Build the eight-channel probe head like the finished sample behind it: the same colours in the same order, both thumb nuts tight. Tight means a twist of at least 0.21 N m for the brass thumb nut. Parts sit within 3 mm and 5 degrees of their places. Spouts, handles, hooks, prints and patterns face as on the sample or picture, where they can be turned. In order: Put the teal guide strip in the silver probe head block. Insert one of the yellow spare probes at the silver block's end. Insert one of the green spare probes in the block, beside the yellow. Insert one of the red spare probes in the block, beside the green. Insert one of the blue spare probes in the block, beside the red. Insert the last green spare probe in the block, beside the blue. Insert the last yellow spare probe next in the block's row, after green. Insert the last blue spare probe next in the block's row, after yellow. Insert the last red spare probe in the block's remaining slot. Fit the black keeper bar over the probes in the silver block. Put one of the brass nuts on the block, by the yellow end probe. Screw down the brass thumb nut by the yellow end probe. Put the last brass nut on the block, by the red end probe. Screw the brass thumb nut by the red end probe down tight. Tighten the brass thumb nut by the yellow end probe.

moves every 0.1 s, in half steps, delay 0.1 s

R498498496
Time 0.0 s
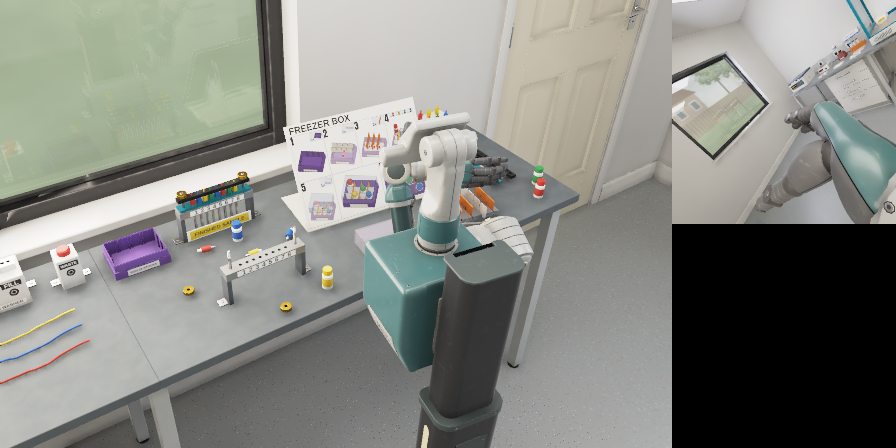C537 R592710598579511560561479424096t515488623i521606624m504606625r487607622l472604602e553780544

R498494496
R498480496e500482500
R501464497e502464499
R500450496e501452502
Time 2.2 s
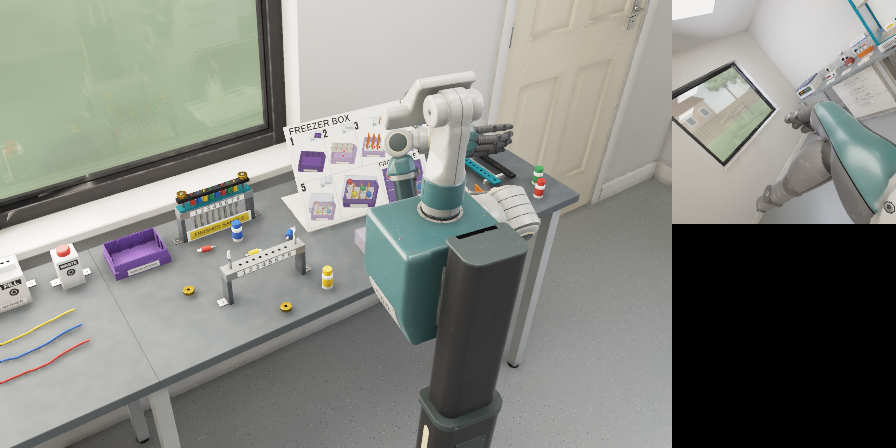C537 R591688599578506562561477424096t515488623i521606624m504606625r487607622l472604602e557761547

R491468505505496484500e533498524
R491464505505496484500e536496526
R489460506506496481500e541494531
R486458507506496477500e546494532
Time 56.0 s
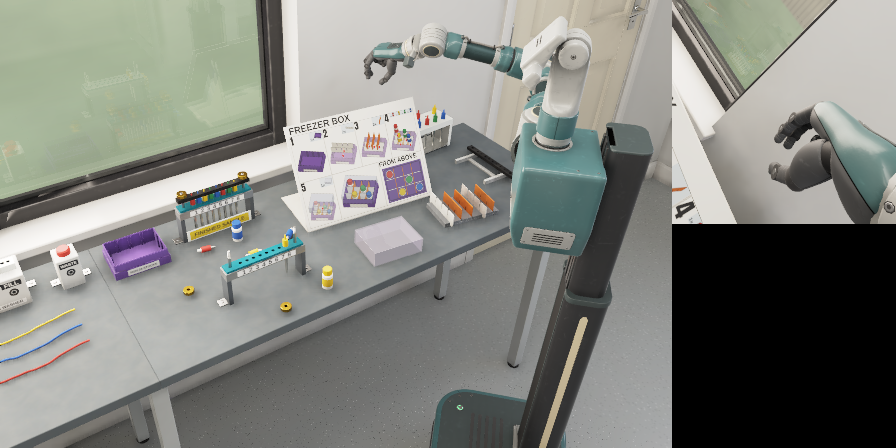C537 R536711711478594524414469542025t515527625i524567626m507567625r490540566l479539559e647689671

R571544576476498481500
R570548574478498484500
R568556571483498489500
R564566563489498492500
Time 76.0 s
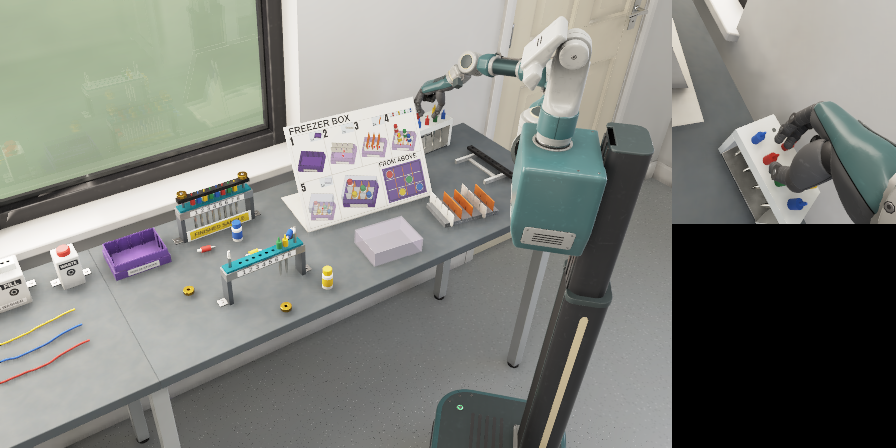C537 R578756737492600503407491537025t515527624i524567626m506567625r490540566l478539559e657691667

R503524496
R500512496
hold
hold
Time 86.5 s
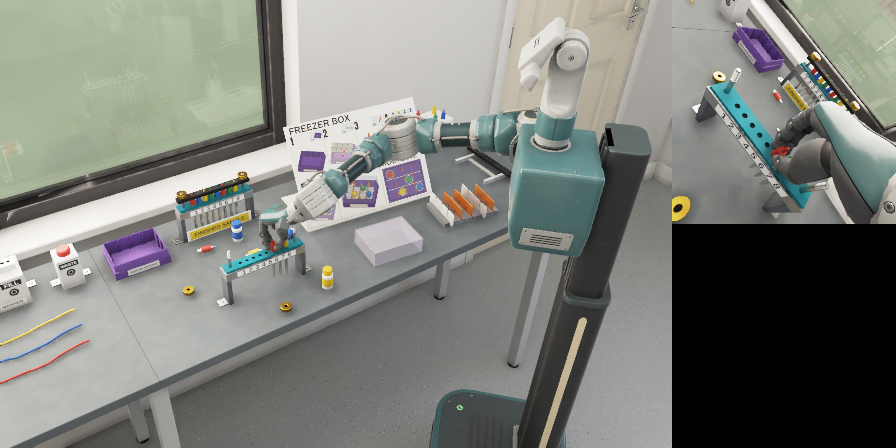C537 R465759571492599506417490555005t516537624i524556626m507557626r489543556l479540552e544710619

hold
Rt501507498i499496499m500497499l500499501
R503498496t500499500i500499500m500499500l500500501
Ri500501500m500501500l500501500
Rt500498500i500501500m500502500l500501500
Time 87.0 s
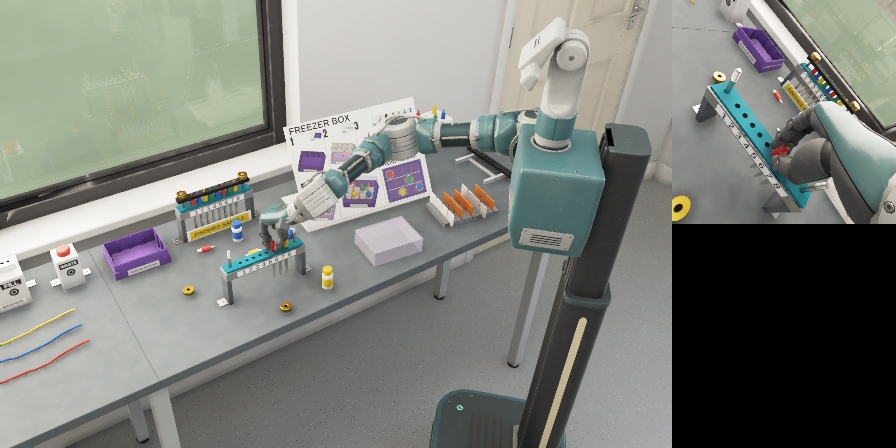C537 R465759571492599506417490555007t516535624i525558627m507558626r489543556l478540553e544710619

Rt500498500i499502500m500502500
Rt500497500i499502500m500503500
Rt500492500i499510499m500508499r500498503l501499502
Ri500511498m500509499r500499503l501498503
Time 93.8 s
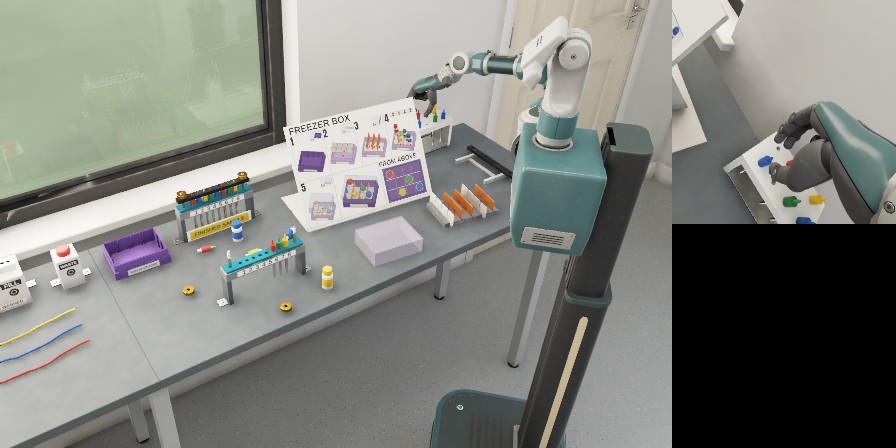C537 R571750732492600504410491543025t515527624i524567626m507567625r490540566l479539560e657688667

R501530497
R500534496
R500532496
R500526496
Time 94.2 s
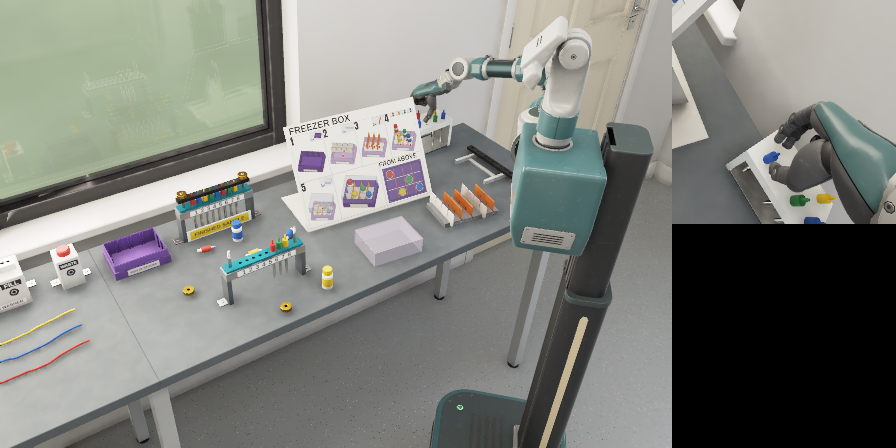C537 R571757732493600504410492543025t515527624i524567626m507567625r490540566l479539560e656689668

R501516497
R501504497501500502500
hold
hold
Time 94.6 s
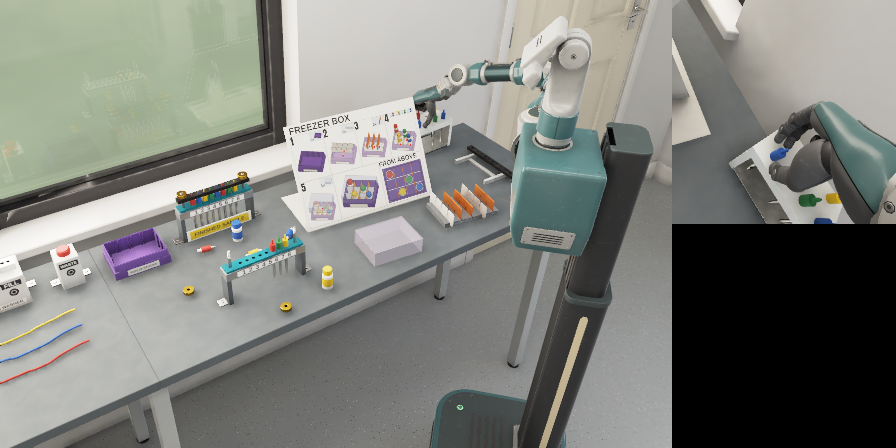C537 R571760732492600504410491543025t515527624i524567626m507567625r490540566l479539560e655689668

Rt500503500i500496500m500498500
Rt500505500i500494500m500495500
Rt500505500i500494500
Rt500504500i500494500m500495500
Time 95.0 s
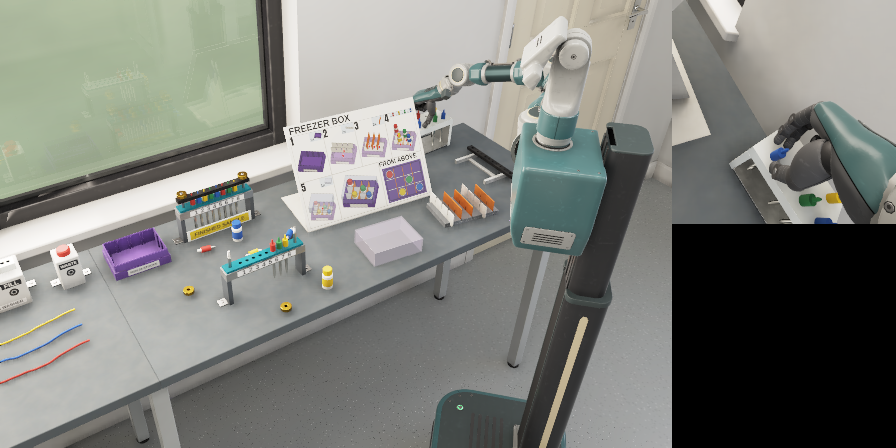C537 R571760732492600504410491543018t515530624i524562626m507564625r490540566l479539560e655689668

Rt500504500i500494500m500495500
Rt500504500i500494500m500495500
Rt500504500i500493500m500495500
Rt500499500i499498499m500495500
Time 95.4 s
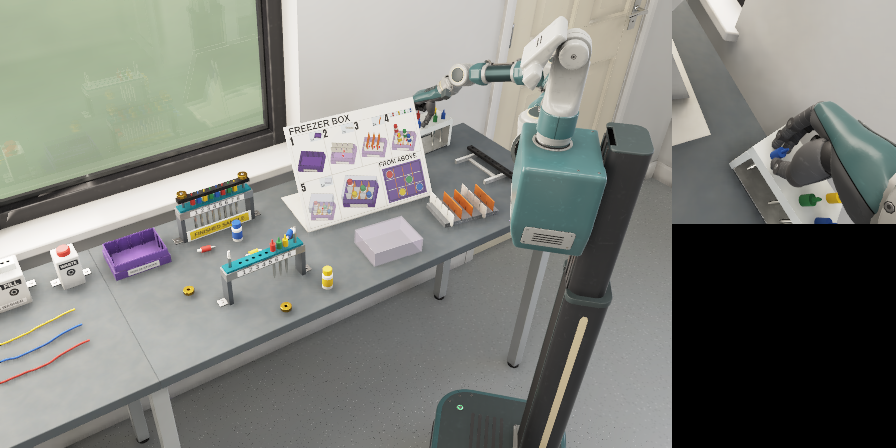C537 R571760732492600504410491543009t515534625i524557626m507558625r490540566l479539560e655689668

Rt500499500m500495500
Rt501507498i499495498m500498499
Rt502514496i499493498m499498498r500500497l500500498
Rl501500497
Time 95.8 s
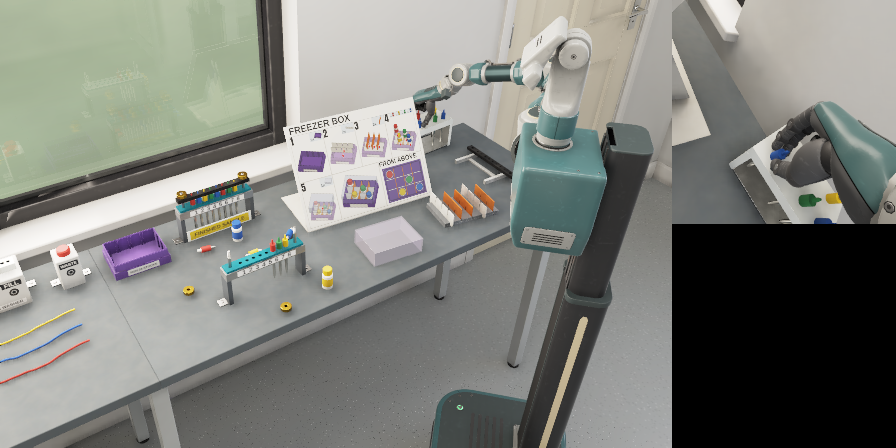C537 R571760732492600504410491543007t515533625i524555626m507555626r490540566l479539560e655689668

R500496496i498493498m499497498r500500497
R500480496m500496498r500500497l501501497
R501462497t501510497
R501436497t501511497i498492497r500500497l500500498e510504497
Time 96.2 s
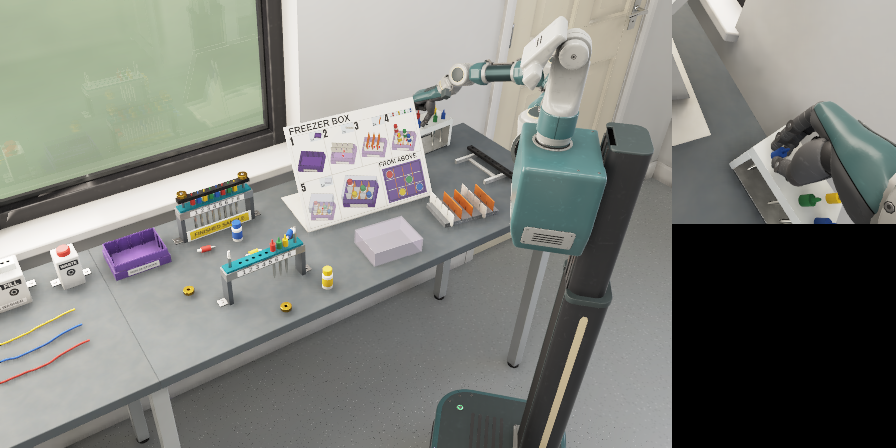C537 R571759732492600504410491543005t515535624i524555626m506556625r490540562l479539556e656689668

R501416497r500501497l500500498
R501404497
R498404496i498493498r500501497l500501498
R489400492
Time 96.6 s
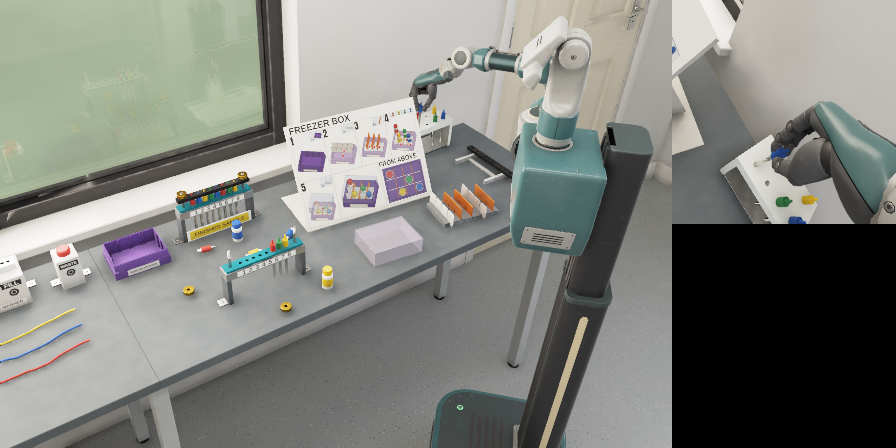C537 R571741732492600504410491543005t514535624i524554626m506556625r490541559l479540553e659688666

R477398487
R455404478t502511497r500501499l500501499
R434414469
R419428461505502502500
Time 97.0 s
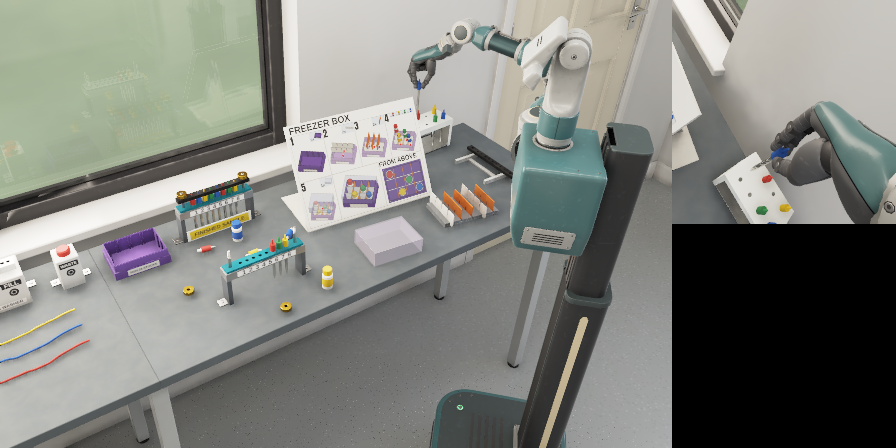C537 R565721729492600504410491543005t514535624i524554626m506556625r490542557l478541552e654687668

R413438457509502504500t503511497r500501499l500501499
R410448452514502509500
R408454449518502513500
R408458444522502516500
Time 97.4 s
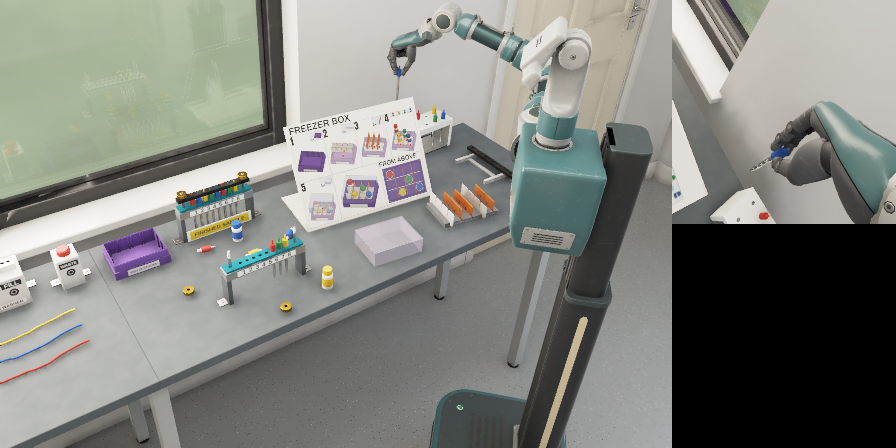C537 R546709721488599511412484544005t514535625i524554626m506556625r490543556l478542551e644688672

R410460443522502520500
R409460441520500521500
R411462441517500520500
R411466441512500519500
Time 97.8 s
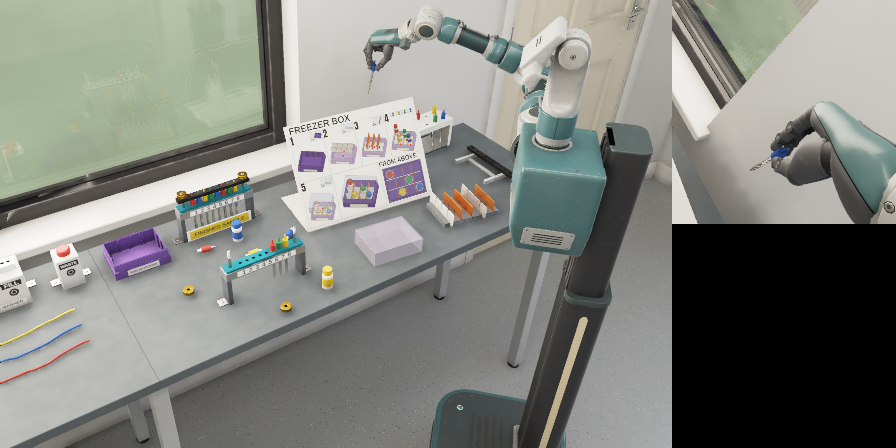C537 R529701712477594524415468542005t514535625i524554626m506556625r490543556l478542551e638688673

R411466438506500515500
R414468434499500512500
R414468430497502508500
R417472426495502507500
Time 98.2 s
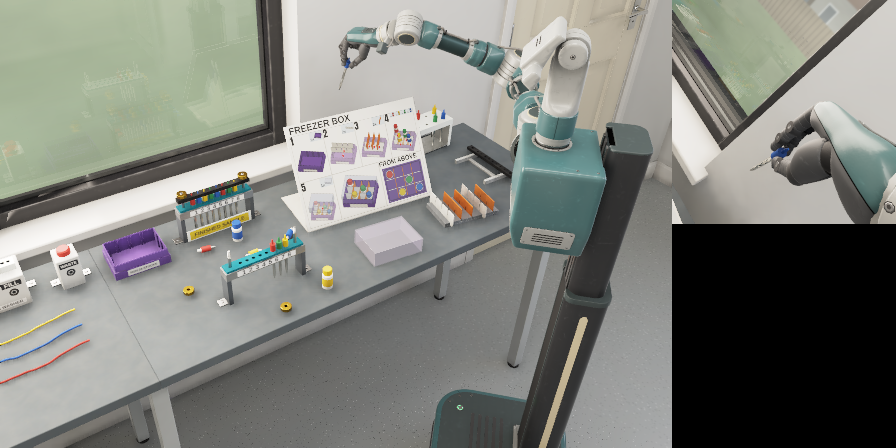C537 R507694698467590528419457541005t514535625i524554626m506556625r490543556l478542551e619690675

R419476423494502505500
R426482419494500505500
R430484413496500505500
R434488408494500505500
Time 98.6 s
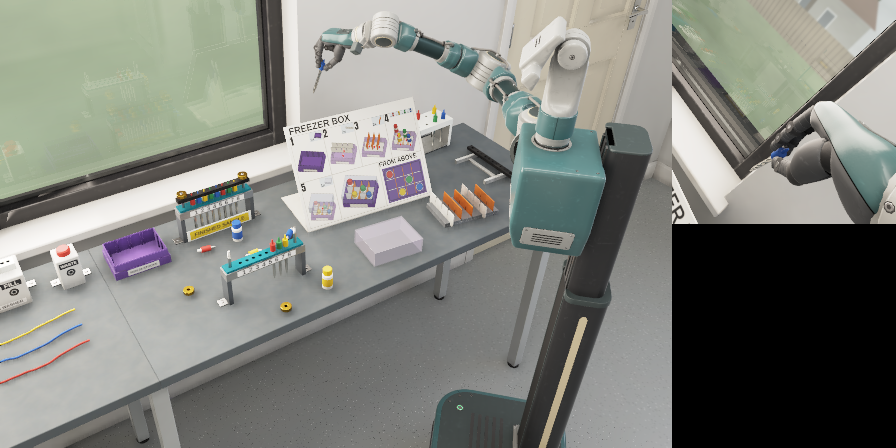C537 R490690682463590524421456543005t514535625i524554626m506556625r490543556l478542551e601690672

R437494404494502505500
R442502402494502505500
R449506398494500505500
R456510394493500504500
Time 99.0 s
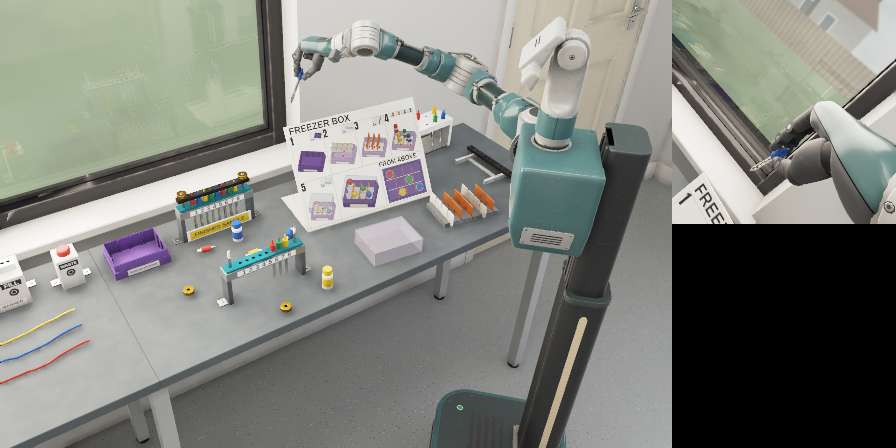C537 R477689662461589521423455546005t514535625i524554626m506556625r490543556l478542551e585691667

R463512393493500504500
R466518391493500504500
R471522391492500502500
R475526391492502497500
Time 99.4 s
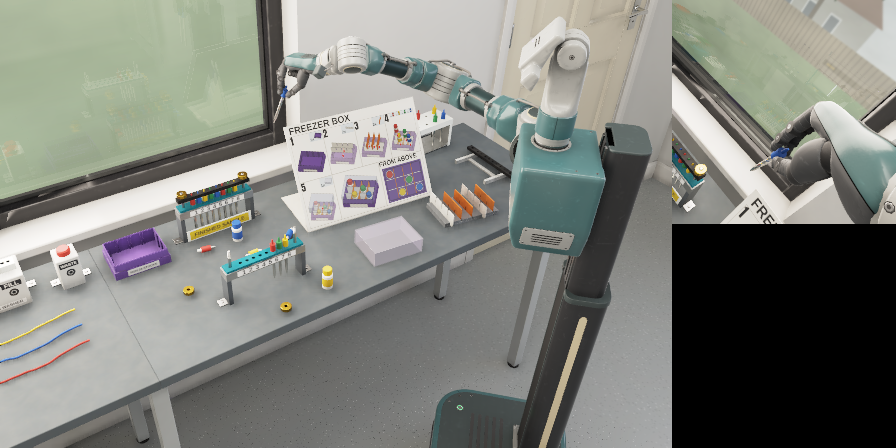C537 R468692640458589516424456548005t514535625i524554626m506556625r490543556l478542551e572694659

R480528391492502493500
R481530390491500487500
R484530391490500480500
R485532393492502475500
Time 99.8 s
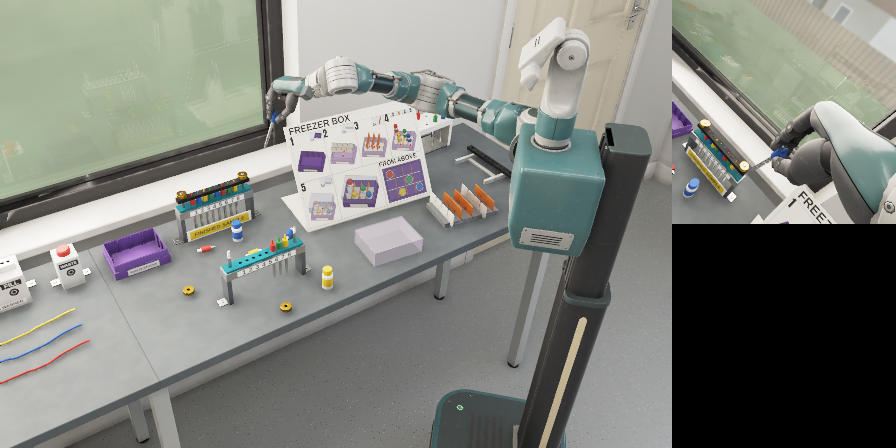C537 R464699618465593510422465552005t514535625i524554626m506556625r490543556l478542551e559695647

R487534392494502471500
R489536391495502473500
R492538389496502475500
R496540392499502480500
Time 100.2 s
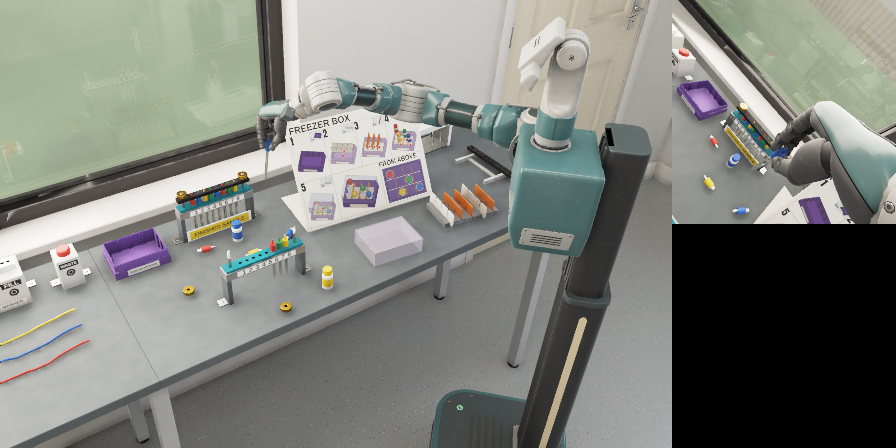C537 R462707595483598506418483554005t514535625i524554626m506556625r490543556l478542551e546695630

R497540394500502487500
R498546400501502493500
R499548411e481456456
R500546439e491456478
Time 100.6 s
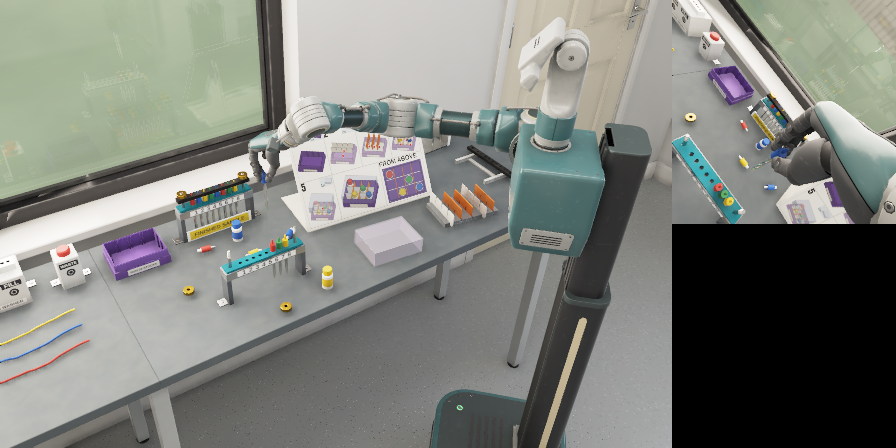C537 R461716574493600506417490555005t514535625i524554626m506556625r490543556l478542551e540693615

R502534474
R503526489t502512496i498492497
hold
hold
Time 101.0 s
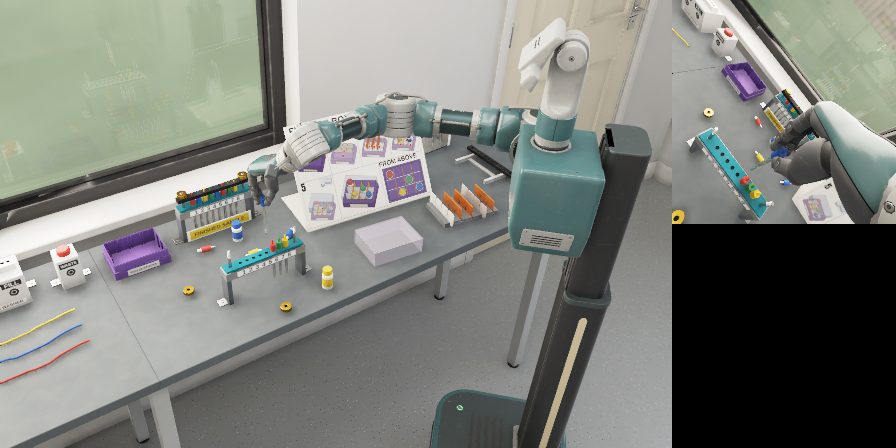C537 R461723568492599507417490555005t514535624i524554626m506556625r490543556l478542551e540692614

hold
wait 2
R502500499
R504500500
hold
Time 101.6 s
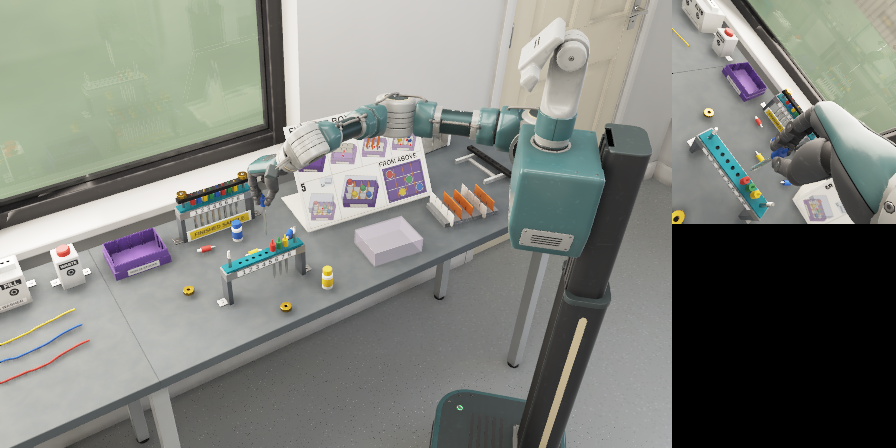C537 R461723569492599506417490555005t514535624i525554626m506556625r490543556l478542551e540692614

hold
hold
Rt503512496l501499501
hold
hold
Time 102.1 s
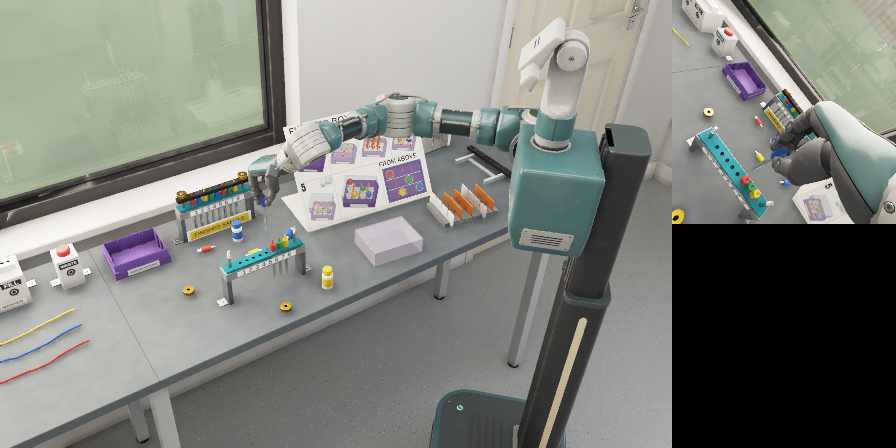C537 R461723569492599506417490555005t514535624i525554626m506556625r490543556l478541551e540692614

Rl501499501
hold
Rl501499501
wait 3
R501514497498500501500
R501532497497500504500
R502550499496500505500
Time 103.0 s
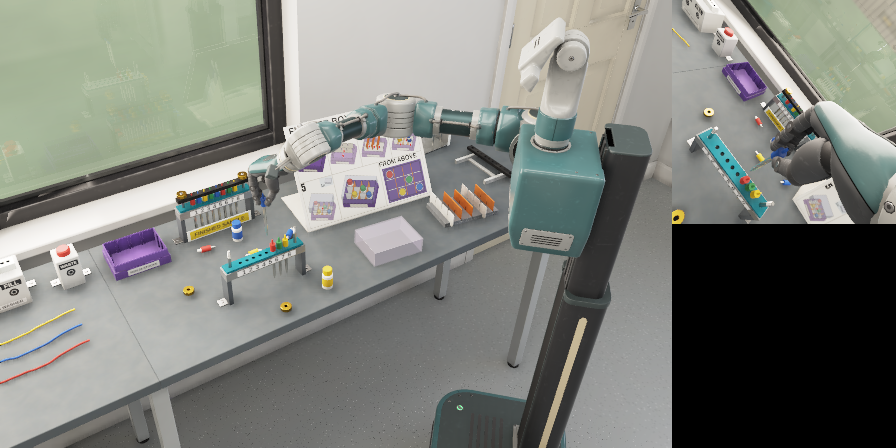C537 R461725568492599506417490555005t514535624i525554626m506556625r490543556l479540552e540694615

R502558499496500505500
R503552501496500502500
R504540498
R503538496
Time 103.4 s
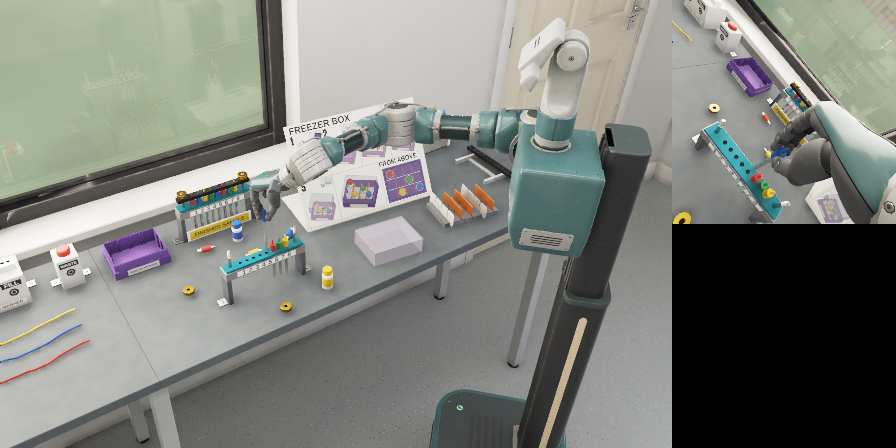C537 R461735569489599503418490556005t514535624i525554626m506556625r490543556l479540552e541701617

R503550496e504524500
R501562497e503524496
R501568497
R503566496
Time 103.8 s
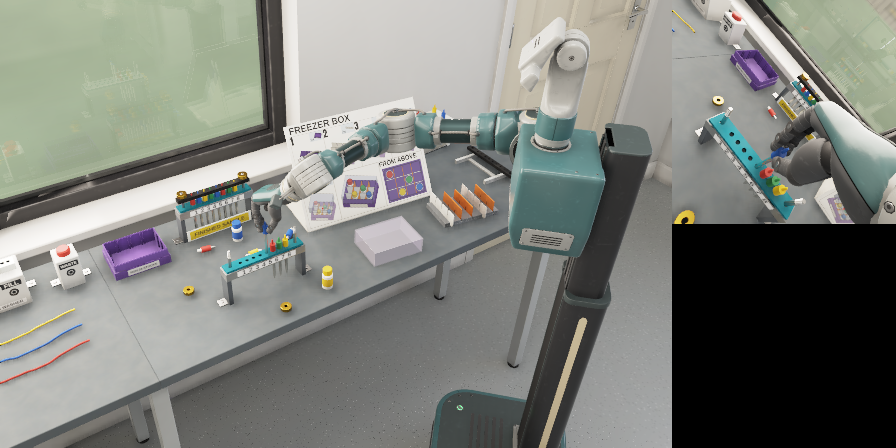C537 R461747569489599503418490556005t514535624i525554626m506556625r490543556l479540552e542706617

R503562496
R503546496
R503530496
hold
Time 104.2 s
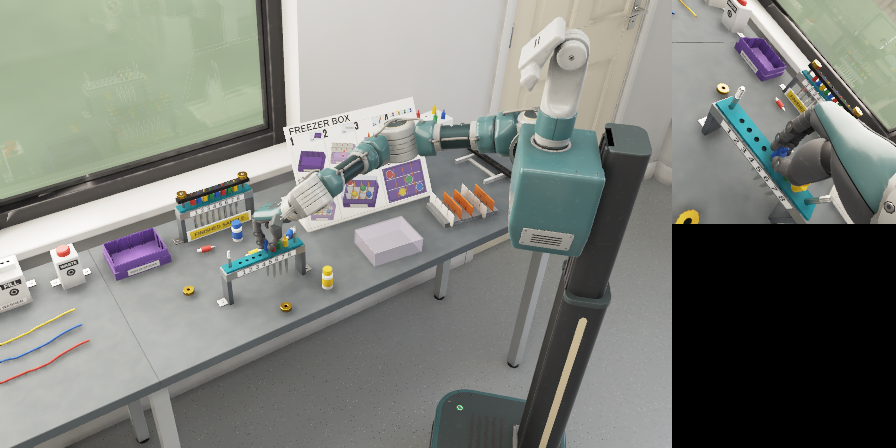C537 R461758569489599503418489556005t514536624i525554626m506556625r490543556l479540552e543711616

R503504496
hold
hold
Rt501506498i499496498m500498499l500499501
Rt500499500i500499500m500499500l500500501
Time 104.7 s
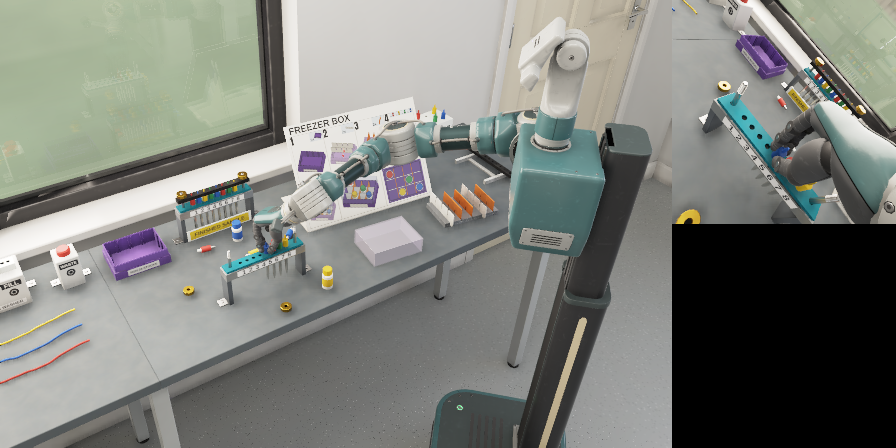C537 R461759569489599503418489556005t514536624i525554626m506557625r490543556l479540552e543712616

R503498496i500501500m500501500l500501500
Rt500498500i499501500m500501500l500501500
Rt500498500i499502500m500502500
Rt500497500i499502500m500503500
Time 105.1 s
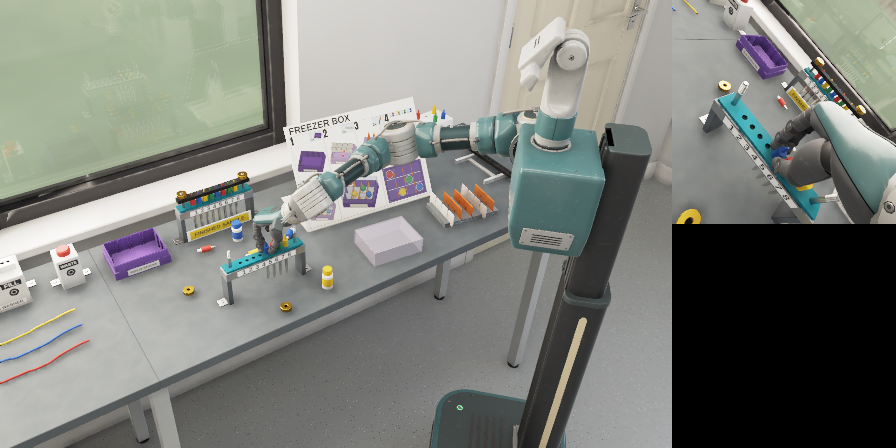C537 R461759569489599503418489556009t514534624i525557627m506559626r490543556l478540552e543712616

Rt501492500i501512499m500509499r500499502l500500502
Ri500515499m500510499r500498506l500500503
Rt501496500i499509498m500506499r500499505l500499503
Ri499502499m500501500r500499503l500500502
